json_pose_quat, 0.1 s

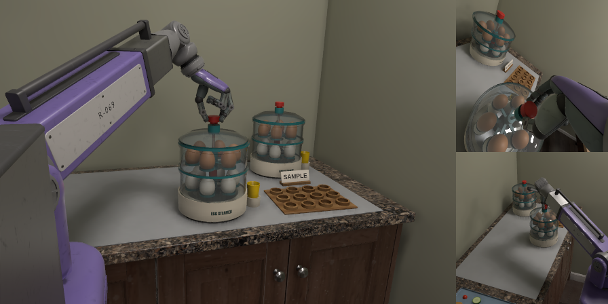R 515 -408 274, 1 1 -100, -9 -100 -1, 26, tips 13 26 121, 23 67 122, 6 66 122, -8 29 68, -17 30 59. Base. Camera -388 -167 440, 92 -29 -27, -29 -96 3
{"arm": {"position": [0.515, -0.408, 0.274], "rotation": [0.004, -0.999, 0.043, -0.005], "gripper": 0.026, "thumb": [0.013, 0.026, 0.121], "index": [0.023, 0.067, 0.122], "middle": [0.006, 0.066, 0.122], "ring": [-0.008, 0.029, 0.068], "little": [-0.017, 0.030, 0.059]}, "base": [0.000, 0.000, 0.000]}

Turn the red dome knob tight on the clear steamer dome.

{"arm": {"position": [0.514, -0.408, 0.275], "rotation": [0.001, -0.953, 0.302, -0.001], "gripper": 0.011, "thumb": [0.018, 0.041, 0.117], "index": [0.022, 0.060, 0.121], "middle": [0.006, 0.061, 0.120], "ring": [-0.008, 0.028, 0.064], "little": [-0.016, 0.030, 0.058]}}
